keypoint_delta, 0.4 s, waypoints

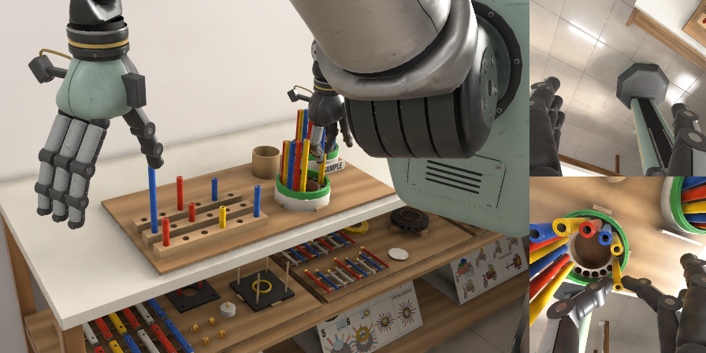R 152 519 1120, 4 100 6, 55 -7 83, 6, tips 0 -13 145, 23 79 145, 0 11 146, -23 84 143. L -160 309 572, 0 100 0, 51 0 86, 126, tips 0 76 145, 23 -74 147, 0 -74 147, -23 -74 147. Base. Camera 633, 2 46 89, 100 -5 0

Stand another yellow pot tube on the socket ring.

R500515500503499505496500494t500509497i500500500m500487494r500506496 L500500500 B500500500
